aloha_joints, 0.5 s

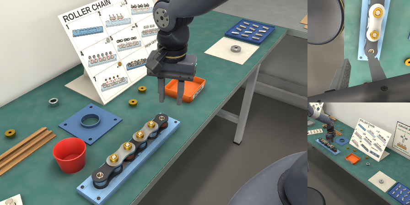R joints -12 28 100 0 52 62, 440 82 137, -1 0 -100, 77 64 -1, 34. Torso joints 505. Base. Camera -37 472 593, 65 -46 -61, -58 -82 0
[-0.211, 0.496, 1.751, 0.001, 0.902, 1.083, 0.31, 0.505, 0.000, 0.000, 0.000]

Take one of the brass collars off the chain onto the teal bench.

[-0.303, 0.614, 1.673, 0.007, 0.860, 1.515, 0.31, 0.505, 0.000, 0.000, 0.000]
